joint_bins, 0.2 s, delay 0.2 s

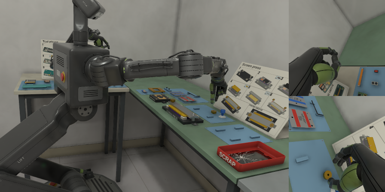R joints 108 49 -112 75 106 -47 -6, 623 -287 77, 3 -1 -100, 89 46 3, 37, tips 15 21 124, 23 73 125, 6 73 125, -10 40 66, -21 39 60. L joints 1 69 56 134 62 -108 35, 327 468 230, 31 15 -94, -85 -39 -34, 0, tips 33 -78 94, 29 -110 121, 5 -40 64, -10 -37 59, -22 -38 55. Torso joints 232. Base. Camera -331 -1019 403, 55 78 -28, 83 -55 8

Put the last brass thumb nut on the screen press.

125 128 128 127 128 130 127 97 128 128 128 128 128 128 128 128 128 128 128 128 128 128 128 128 128 128 128 128 128 128 0 128 128 128 128 128 128 128 128 128 128 128 128 128 128 128 128 128 128 128
